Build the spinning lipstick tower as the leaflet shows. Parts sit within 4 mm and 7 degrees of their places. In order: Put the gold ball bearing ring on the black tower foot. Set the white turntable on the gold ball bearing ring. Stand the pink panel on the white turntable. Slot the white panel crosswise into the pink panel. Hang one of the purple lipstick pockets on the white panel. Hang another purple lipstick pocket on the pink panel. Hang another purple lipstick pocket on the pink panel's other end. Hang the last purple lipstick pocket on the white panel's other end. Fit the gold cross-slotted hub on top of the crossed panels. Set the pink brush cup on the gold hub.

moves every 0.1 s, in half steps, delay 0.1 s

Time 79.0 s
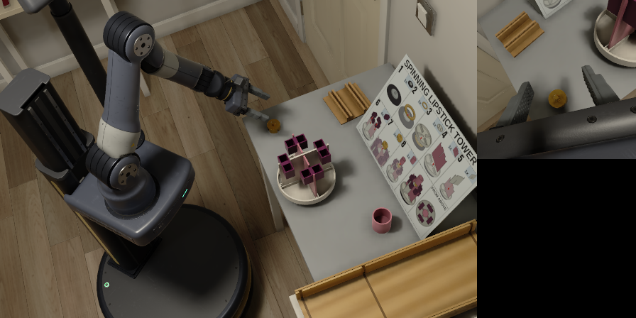C557 R461878533574567493491499400068e393760507

R492576526501510502500
R496566511
R498542501
R499520498
hold
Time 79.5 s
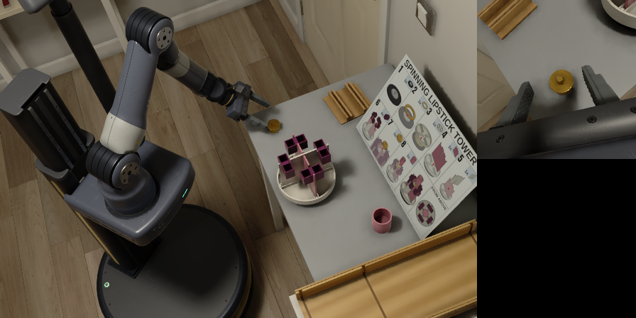C557 R460894538573567488485499401068e401773524

R499500498
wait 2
R501500497500502500492
R505512496
R509526496501502502500
R514536496
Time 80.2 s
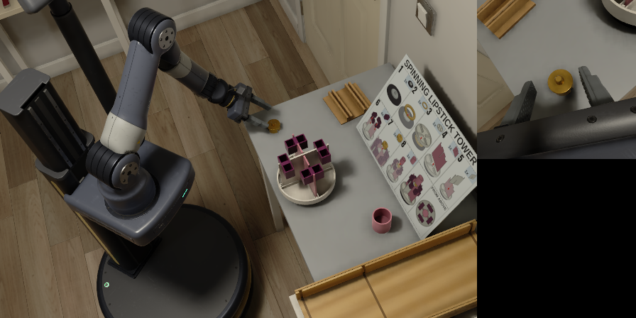C557 R461897538573567488485498401060e402775524

R515536495
R513534494
R512526497
R507516497
R504508498
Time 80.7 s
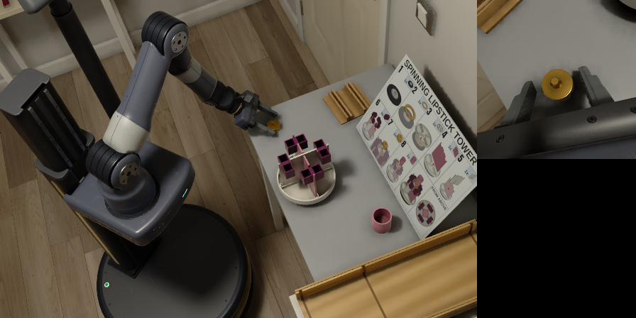C557 R464906537572568488484499401060e408782528

hold
hold
hold
R499500498500500500460
R499500498500500500460
R499498498500500500460
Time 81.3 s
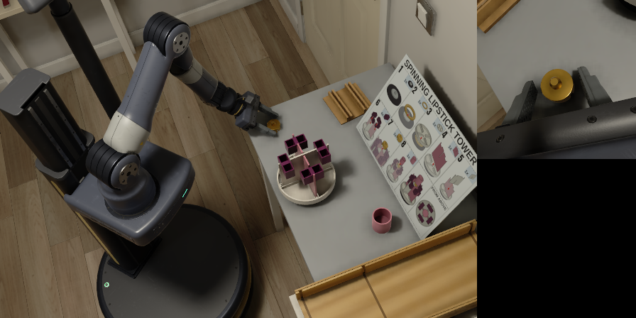C557 R465906537572568488484499401053e409783528

R499498498500500500460
R499498498500500500460
R499500498500500500490
R499486498500500500490
R499464498500500500490
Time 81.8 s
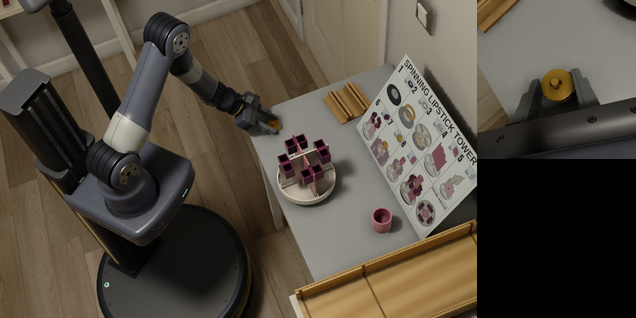C557 R465906537572568487484498401041e409783528

R501438493502502499500
R505418482500504500500
R510408469500506500500
R516408458500510500500
R521414447499512498500
